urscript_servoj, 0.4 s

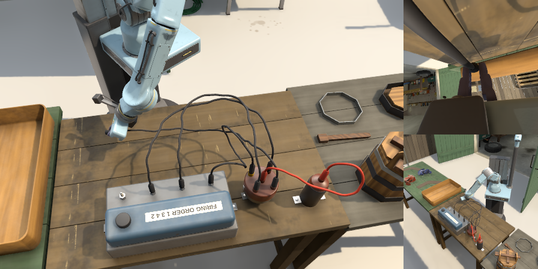R joints 4 47 -38 120 -32 29 -65, 358 -326 77, -37 -47 -80, 75 -66 5, 14. Torso joints 528. Base. Camera 1018 -512 923, -44 38 -82, 66 76 0
servoj([0.0733, 0.8255, -0.6592, 2.0963, -0.5502, 0.5003, -1.1393])
rq_move(207)
set_torso([0.528])
set_base([0.000, 0.000, 0.0000])

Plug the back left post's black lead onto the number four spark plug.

servoj([0.3763, 0.6362, -0.4023, 1.9742, -0.4157, 0.6247, -1.3848])
rq_move(255)
set_base([0.000, 0.000, -0.0003])
